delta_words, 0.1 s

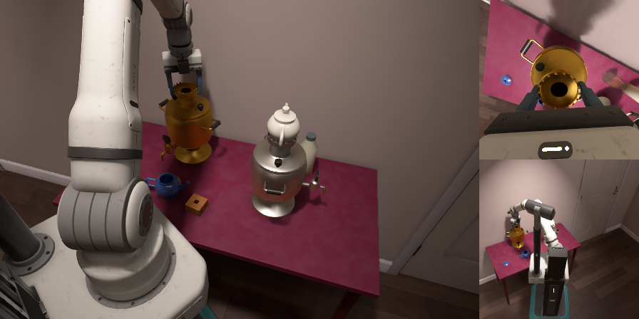R -163 515 861, 0 100 -1, 98 0 22, 76. Base. Camera 785, 1 69 73, 100 -1 0

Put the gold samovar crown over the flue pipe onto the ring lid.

R right 0 tipaway 0 open 17 B500500500
